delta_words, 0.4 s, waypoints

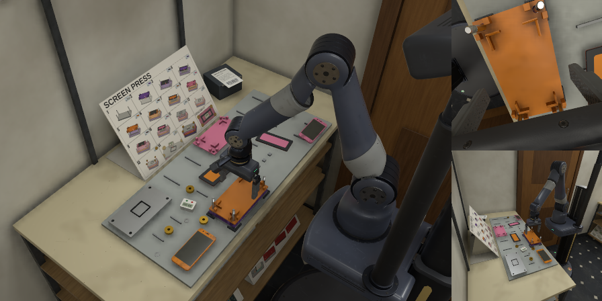R 34 1052 900, 0 100 0, -80 0 60, 107. Base. Camera 1153, 0 71 71, 100 1 0

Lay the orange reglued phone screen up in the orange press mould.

R left 46 up 25 near 62 close 29 B500500500
